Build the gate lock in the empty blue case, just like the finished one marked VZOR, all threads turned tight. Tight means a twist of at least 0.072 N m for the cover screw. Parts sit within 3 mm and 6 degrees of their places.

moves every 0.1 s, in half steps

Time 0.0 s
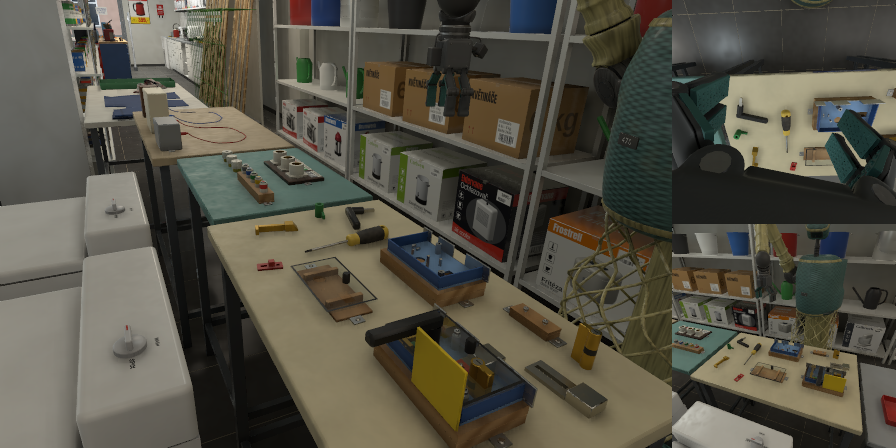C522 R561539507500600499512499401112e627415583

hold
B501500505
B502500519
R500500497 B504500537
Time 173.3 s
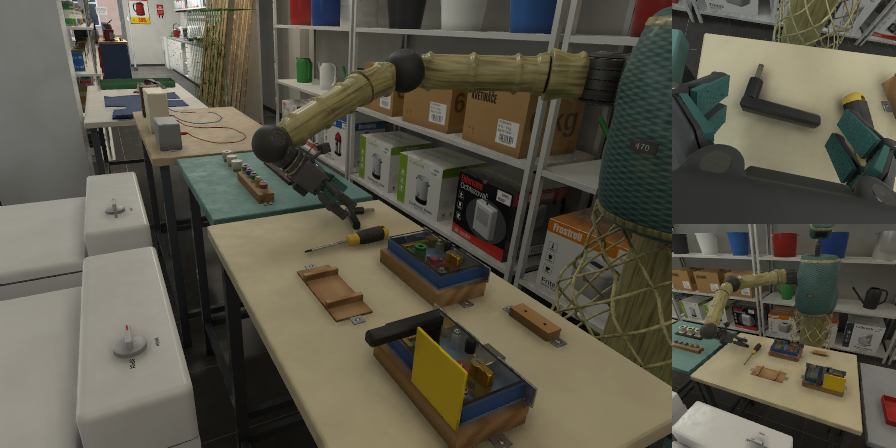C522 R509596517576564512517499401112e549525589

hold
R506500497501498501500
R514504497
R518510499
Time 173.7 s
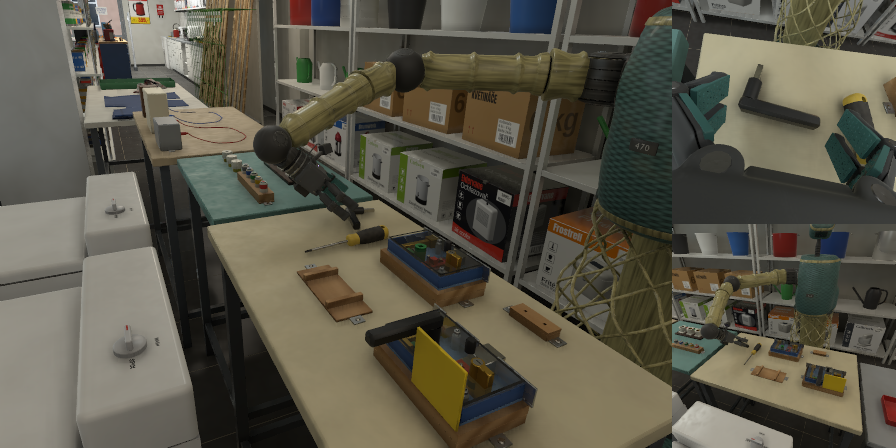C522 R510597516575564514518500402112e549525589

R520512500
R518514501
R517512503
R514510503
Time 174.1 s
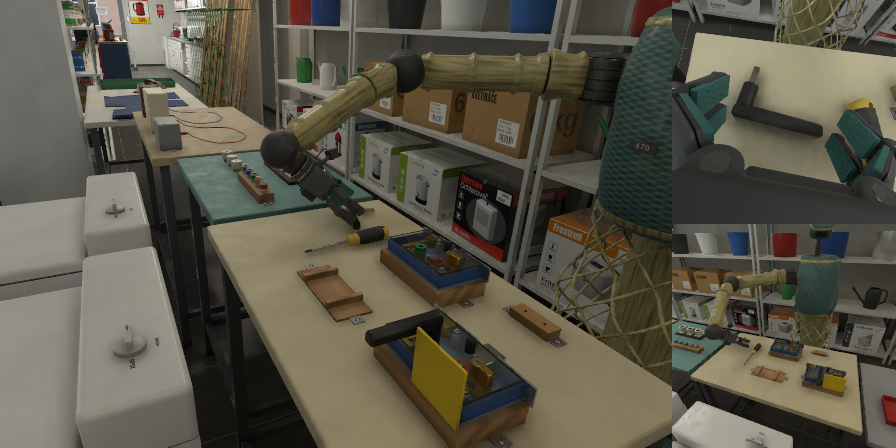C522 R514600517575564514518500402112e549525592

R510508501
R508508500
R510506499
R510506501
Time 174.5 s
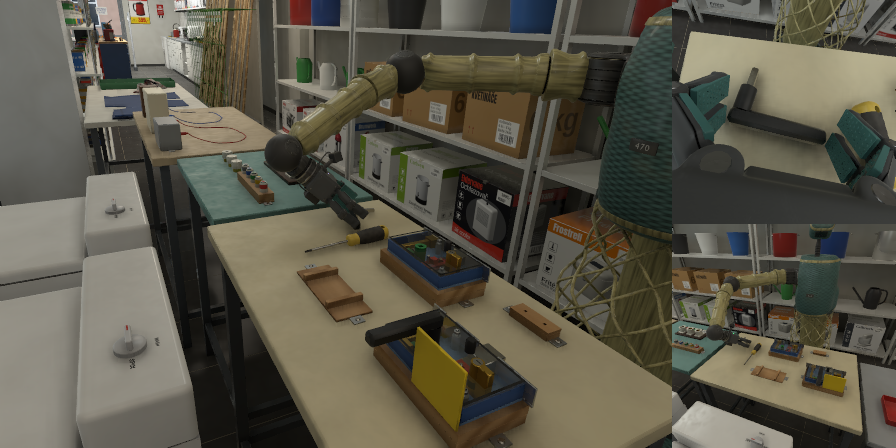C522 R516601517575564514518500402112e550526593

R510506501
R508506500
R506504500
R506502500
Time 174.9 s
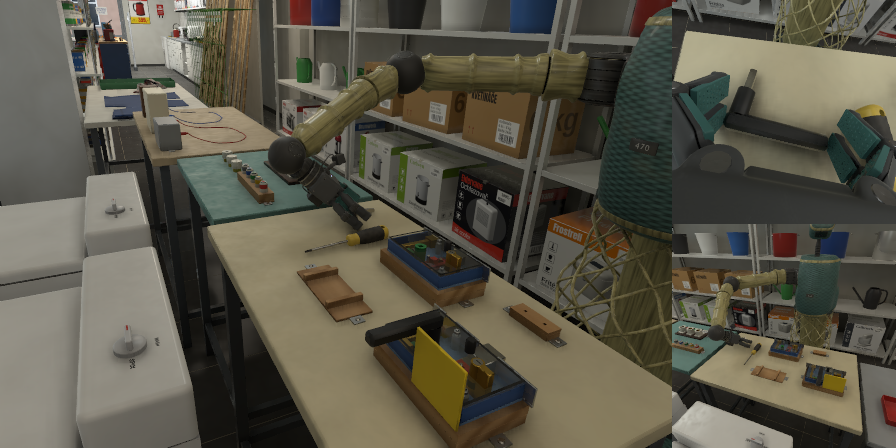C522 R517603517575564514518500402112e550526594

hold
hold
R500500500500500500460
R500500500500500500460
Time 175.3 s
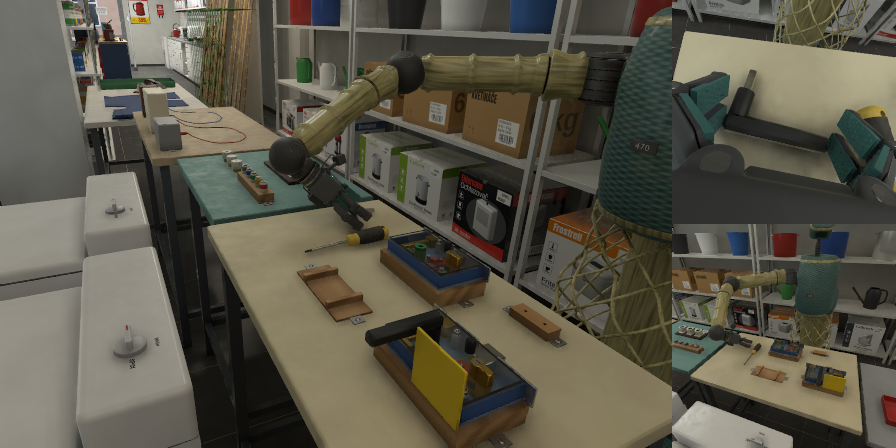C522 R518603517575564514518500402112e550526594

R501500499500500500460
R501498499500500500490
R501500499500500500490
R501500499500500500490
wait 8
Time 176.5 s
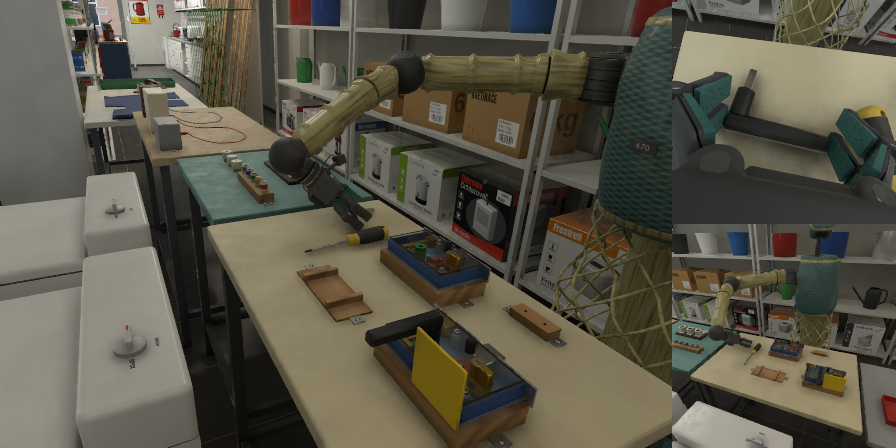C522 R518603517575564514518500402109e550527594

R503484497
R503462497
R501426499
R501398496500502503500
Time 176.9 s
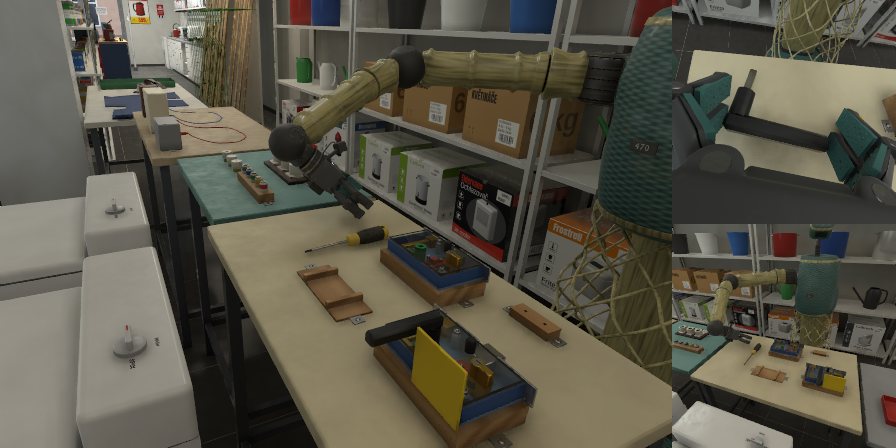C522 R518595517575564514518500402109e551523596

R504388476499510513500
R510396451499522527500
R517426421500538545500
R523458395501550561500
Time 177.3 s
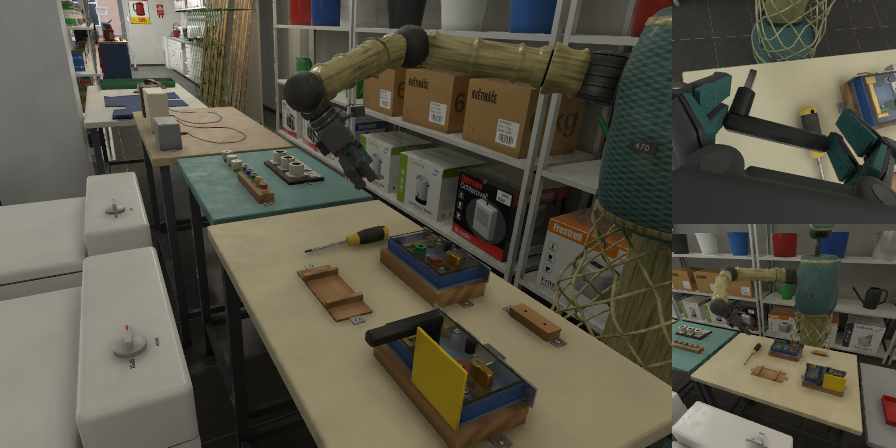C522 R521574505557582500497503400109e553509602

R526482384506556568500
R524492385511556568500
R524498388517554565500
R524498391524552561500e493420400
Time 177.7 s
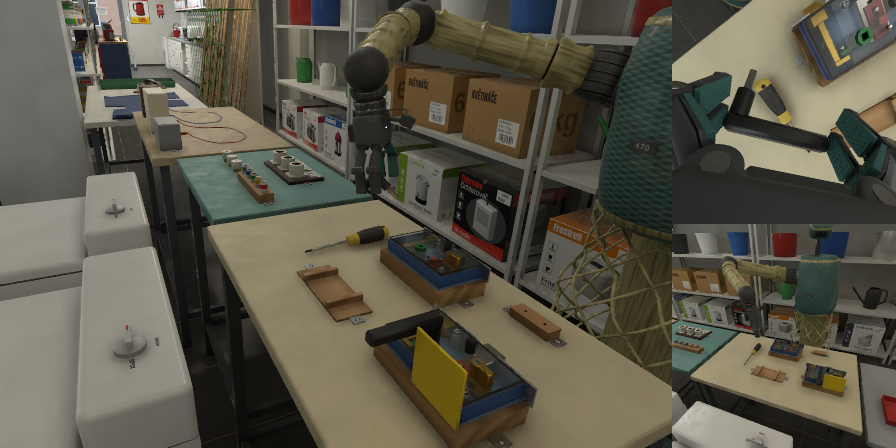C522 R526573481511599497456502410109e555494598

R523498398528548554500e489438376
R520500410528542545500
R519502419531540540500
R519498425532538535500
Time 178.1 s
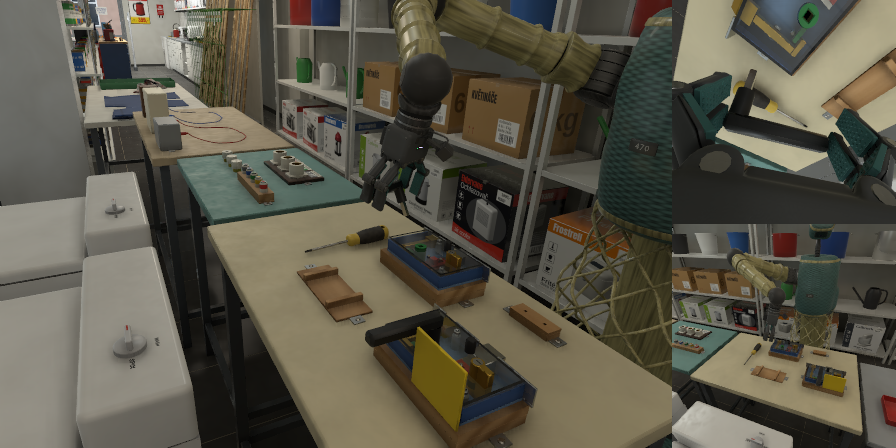C522 R530573463481596521429501429109e554481569

R520498427534536531500
R520500429535536530500
R519506431537534526500
R517512432537534523500
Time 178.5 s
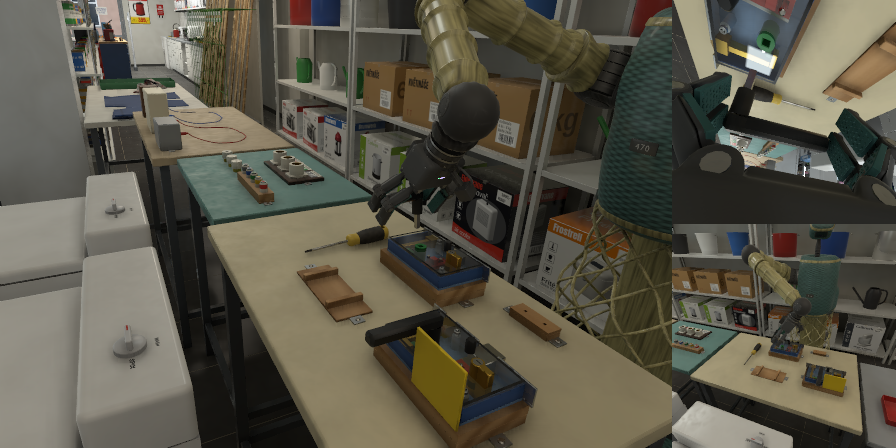C522 R533573450472584547415501448109e559476533

R513520453524522516500
R507528482510508507500
R500520503
hold
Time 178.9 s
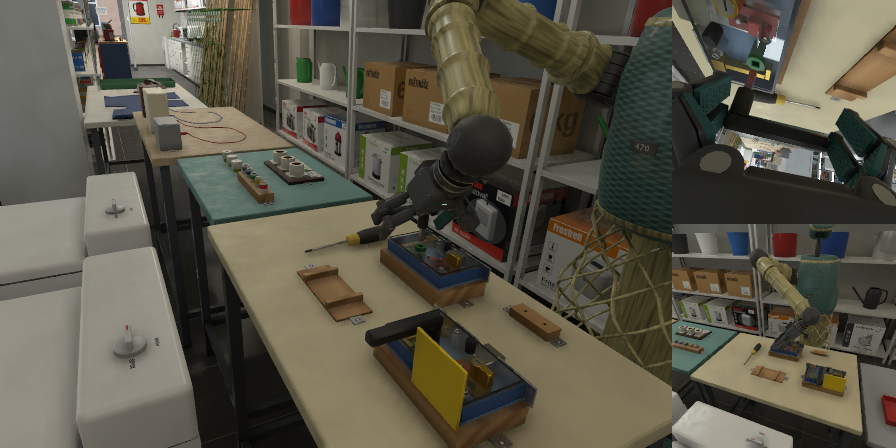C522 R535578444472576559410500457109e562481517

R501500499
hold
hold
R501502501501502499500
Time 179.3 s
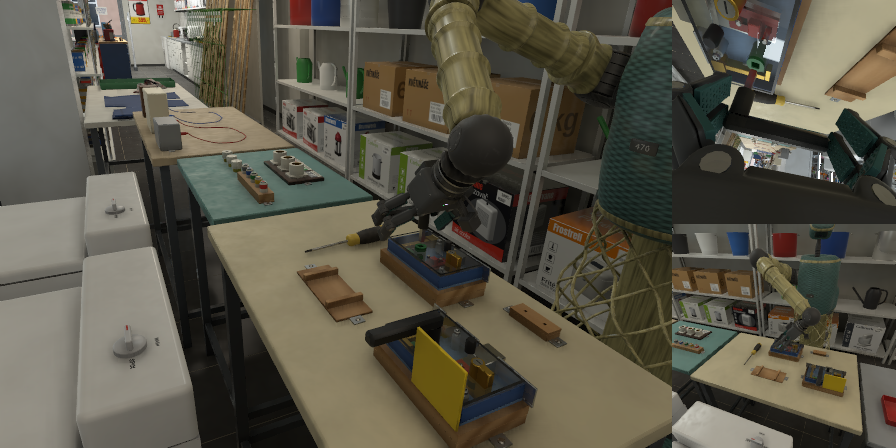C522 R535578444472576559410500457109e562481517

R501506499503504497500
R501508499
R500508500
R501506501
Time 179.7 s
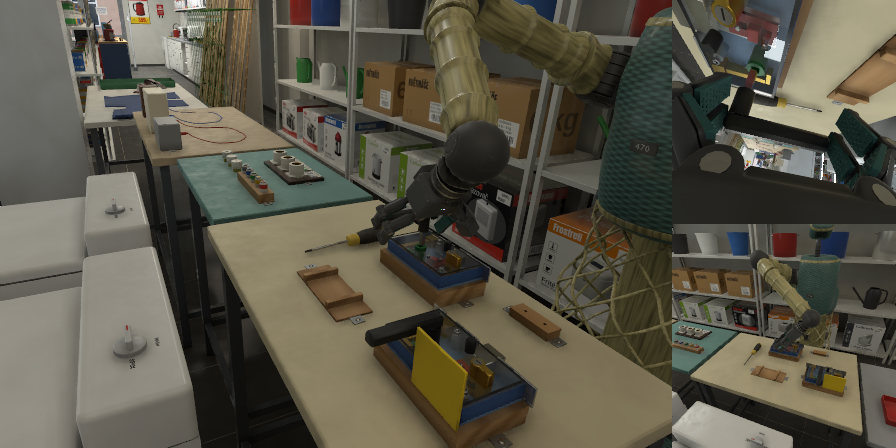C522 R535580444474576560409502458109e562482516

R500504500
hold
R500502500
R501502501
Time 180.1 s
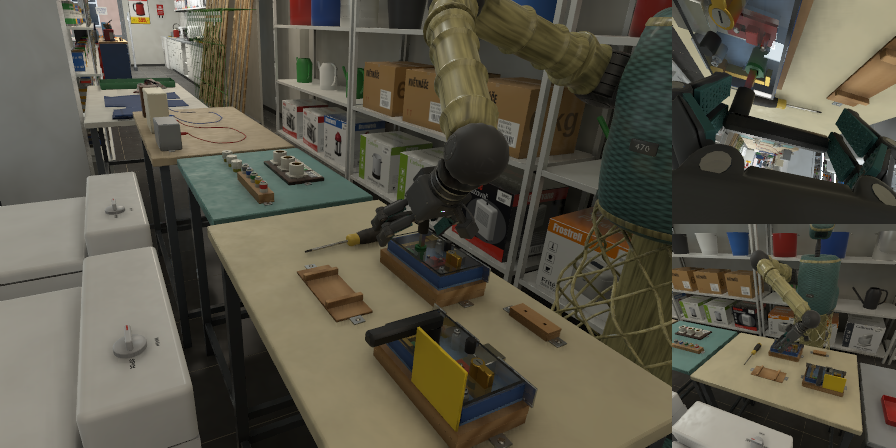C522 R535581444474576560409501458109e562483516

R500502500
R501504499
R501504499
R501506499
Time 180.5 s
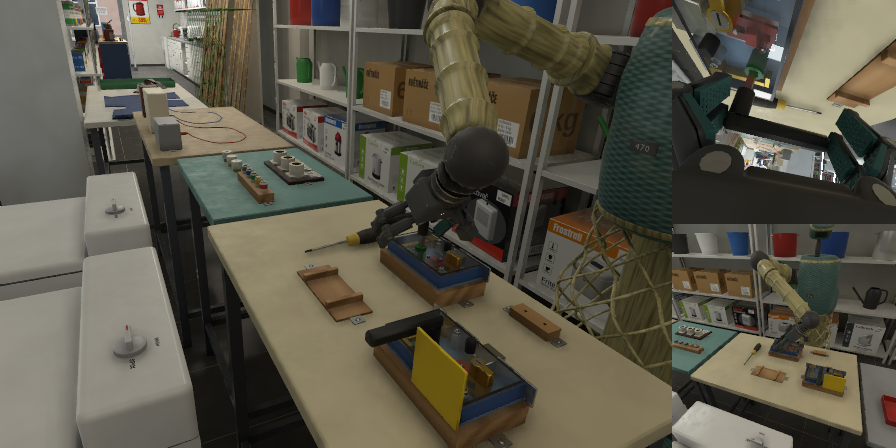C522 R535581444473575560409502458109e562483516

R501508499
R501510499
R501510499
R501510499
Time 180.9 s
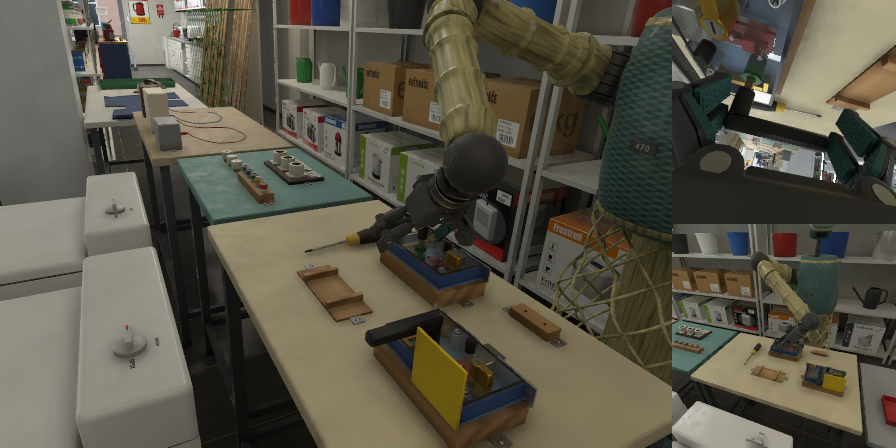C522 R535584444473575560409501458109e562484515

R501510499
R501510499
R501510499500498500500
R501510499
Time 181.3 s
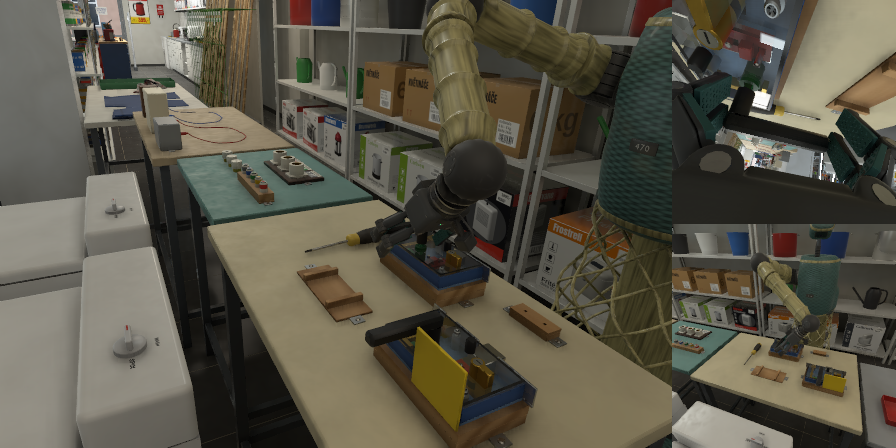C522 R535586444473575560410502457109e561486515

R501508499
R501506499500502497500
R500506497501504496500
R500506497501504496500
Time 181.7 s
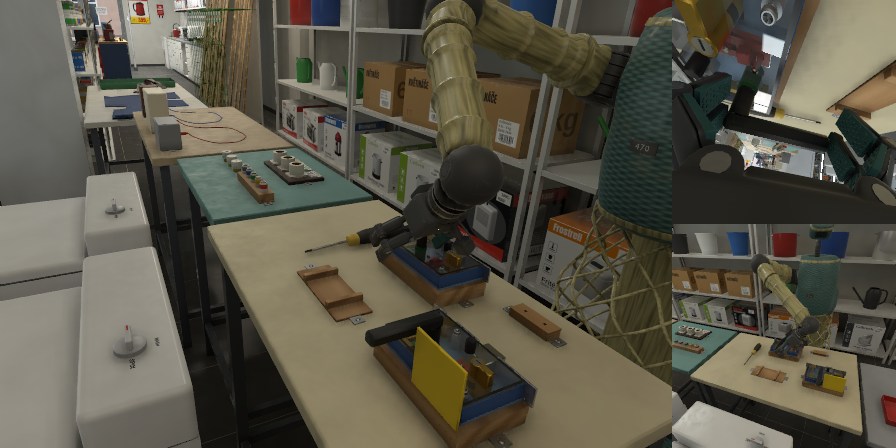C522 R535588444475575561409504458109e561487514

R500502497501504496500
R501500496
hold
hold
R501498499500500500500
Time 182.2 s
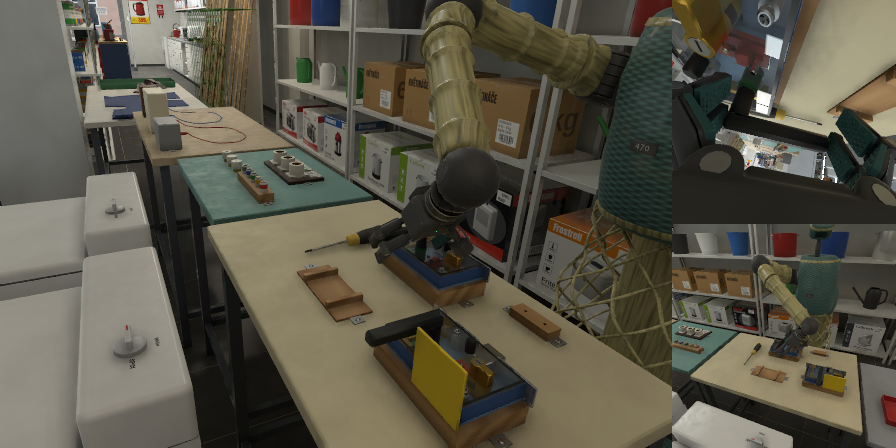C522 R535588444477575562409506459109e561489514

hold
hold
hold
R500498500500500500500
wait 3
R501500499500500500510
hold
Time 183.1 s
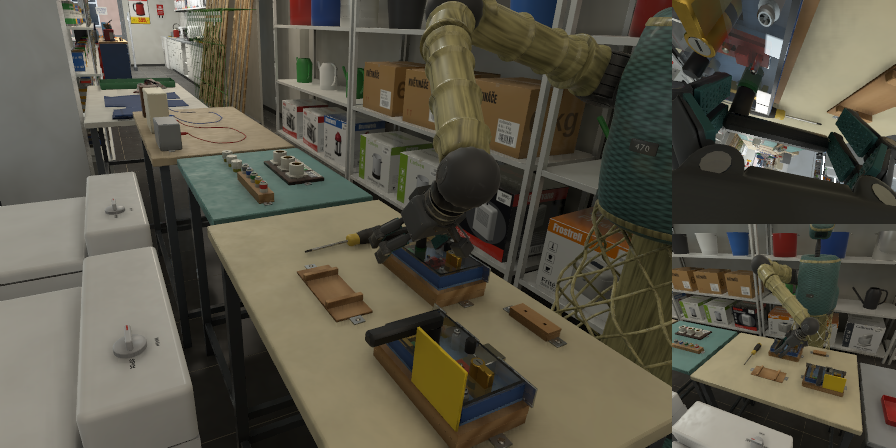C522 R535588444476575562409506459110e561488514

R501498499
R500490500
R501482499499502499500
R501470499
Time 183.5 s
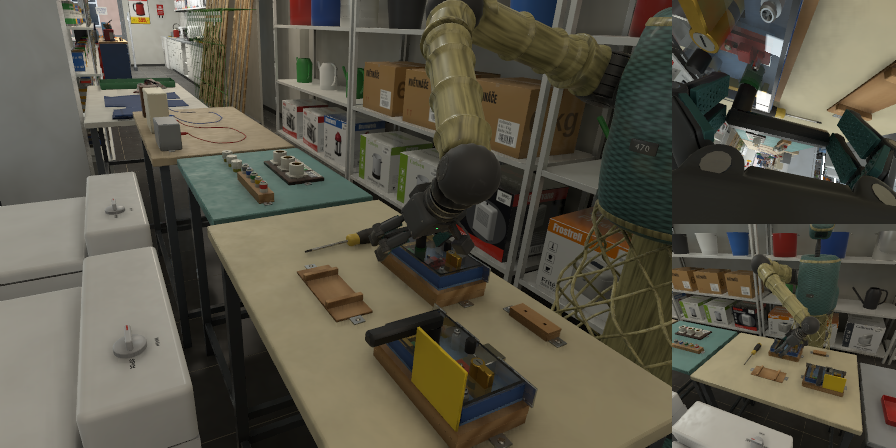C522 R535586443477575562409506459112e561488514

R500460500
R500444500493500499500
R501432499484500496500
R501420499477500491500
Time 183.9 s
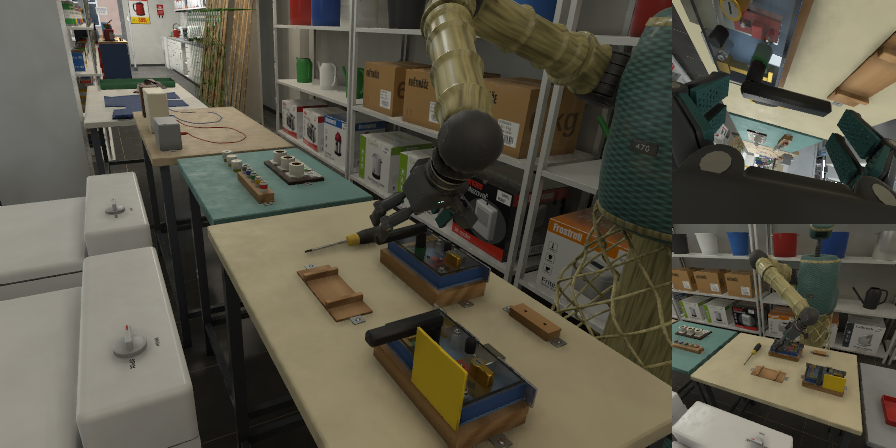C522 R535575443478579557409505459112e561481519

R501416499475502489500
R500424497476502490500
R501440499480500491500
R501460499486500494500
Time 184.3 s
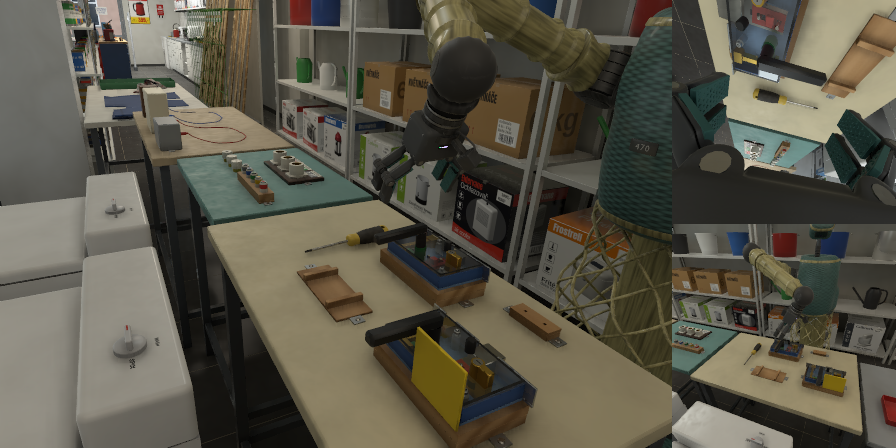C522 R535559443485589543409504458112e560473532

R500476500492500497500
R500490500
R500496500
hold
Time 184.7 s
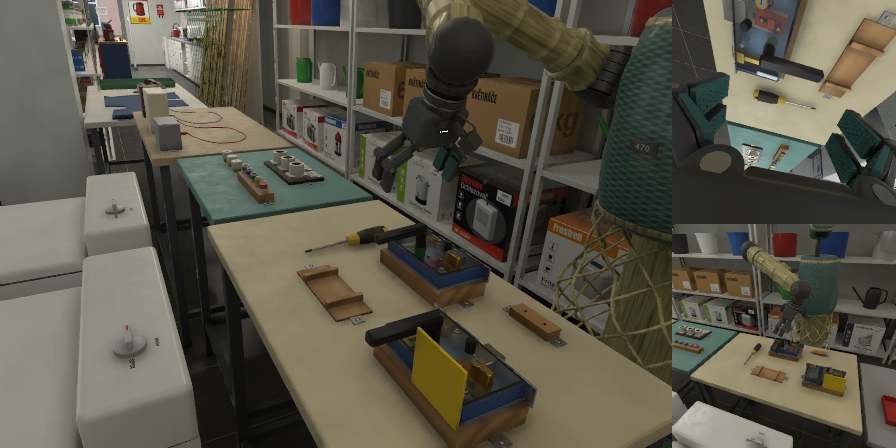C522 R535556443486591539409504458112e560472535

hold
hold
hold
hold
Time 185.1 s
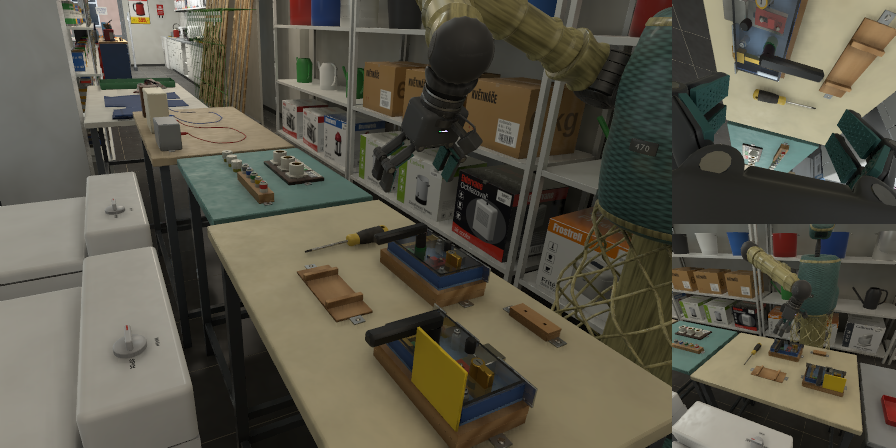C522 R535556443486591539409504458112e560472535

hold
hold
hold
hold
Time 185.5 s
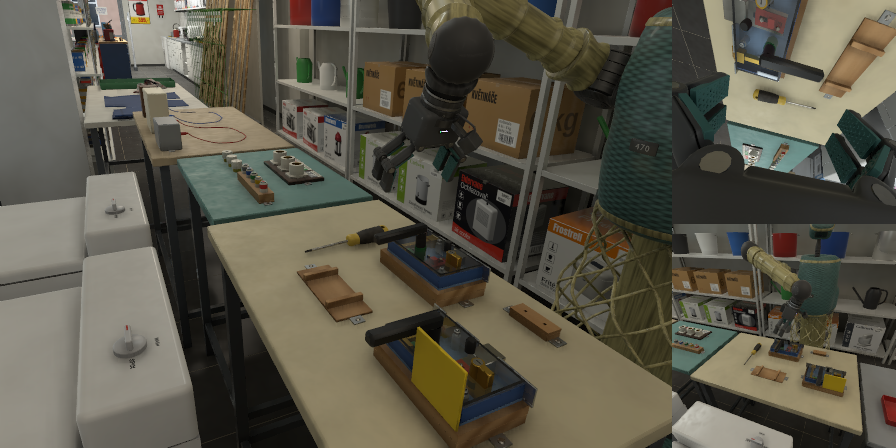C522 R535556443486591539409504458112e560472535

done
